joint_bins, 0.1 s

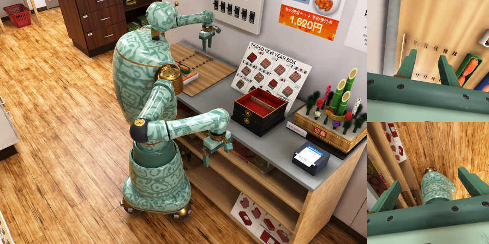R joints 105 135 -93 128 -130 114 -154, 165 -548 159, 1 0 -100, -94 -34 -1, 110. L joints 81 59 -66 82 121 -119 -2, 534 417 145, 0 -1 -100, -89 -45 1, 42. Torso joints 292. Base. Camera -237 -1353 1112, 24 73 -65, 94 -34 -4

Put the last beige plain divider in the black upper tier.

128 128 128 128 128 128 128 255 127 130 131 114 126 128 111 105 128 128 128 128
